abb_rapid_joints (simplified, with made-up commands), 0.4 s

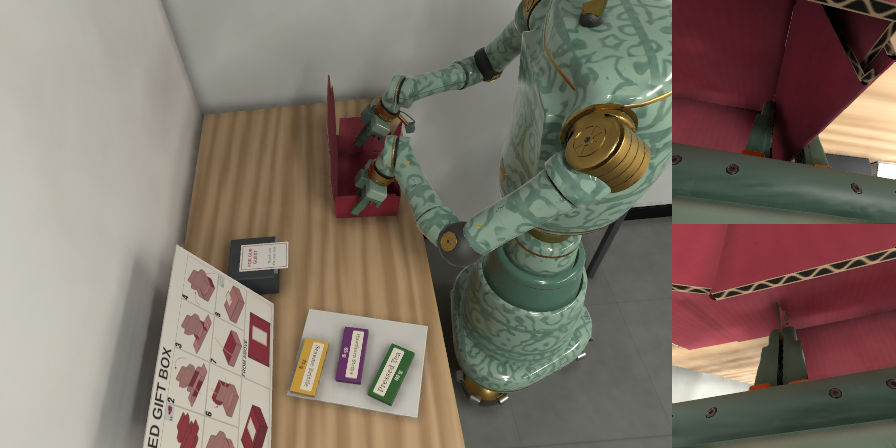R joints 19 31 -31 109 39 -87 61, 504 -225 46, 59 2 -81, -4 100 -1, 2. L joints 48 8 -70 87 45 -104 102, 503 9 36, 51 5 -86, -4 100 3, 20. Torso joints 358. Base. Camera 414 913 1099, 10 -62 -78, -99 -6 -8
T_ROB_R: MoveAbsJ [19.1,30.8,-31.1,109.4,38.6,-87.2,60.5], v10, fine, tool0;
T_ROB_R: g_MoveTo 2.1;
T_ROB_L: MoveAbsJ [47.5,8.1,-69.9,87.3,45.1,-104.3,101.9], v10, fine, tool0;
T_ROB_L: g_MoveTo 19.7;
Set_torso [357.9];
Set_base [0.0,0.0,0.0];

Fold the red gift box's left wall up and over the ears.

T_ROB_R: MoveAbsJ [19.7,30.7,-31.5,108.6,39.8,-87.6,59.7], v20, fine, tool0;
T_ROB_R: g_MoveTo 0.0;
T_ROB_L: MoveAbsJ [47.4,7.0,-71.0,84.2,44.1,-103.2,101.2], v40, fine, tool0;
T_ROB_L: g_MoveTo 13.5;
Set_torso [357.0];
